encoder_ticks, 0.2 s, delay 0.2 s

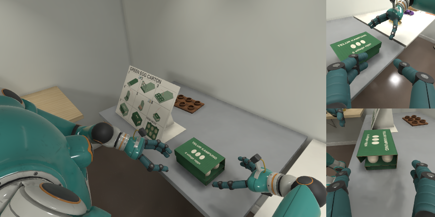R joints 47 54 -17 61 116 -87 3, 537 -287 86, 6 86 -51, 100 -7 0, 126, tips 0 -75 146, 12 74 147, -12 74 146. L joints 45 21 -52 130 10 -69 125, 388 -116 131, 56 -68 -47, -76 -65 3, 54, tips 0 36 146, 12 -35 147, -12 -35 147. Torso joints 461. Base. Camera 89 -478 644, 54 65 -54, 74 -67 -6
2587,2659,1851,2745,3365,1057,2081,126,0,-75,146,12,74,147,-12,74,146,2557,2291,1454,3527,2167,1258,3465,54,0,36,146,12,-35,147,-12,-35,147,461,0,0,2048

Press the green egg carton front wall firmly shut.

2588,2659,1851,2745,3365,1057,2081,126,0,-75,146,12,74,147,-12,74,147,2563,2286,1462,3562,2173,1215,3468,55,0,37,146,12,-35,147,-12,-36,147,461,0,0,2048
